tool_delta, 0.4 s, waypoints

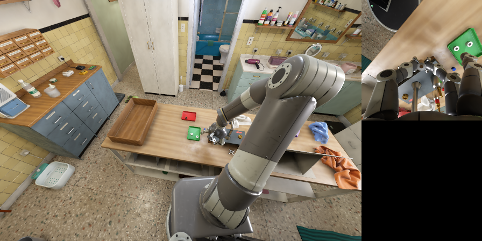R 244 775 450, 0 100 0, -57 0 82, 17, tips 0 -22 175, 30 101 174, 0 18 178, -30 96 176. Base. Camera 924, 0 77 64, 100 0 0

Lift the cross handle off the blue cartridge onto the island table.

R535477578500500500485t500516494i500495502m500475489r500499500 B500500500
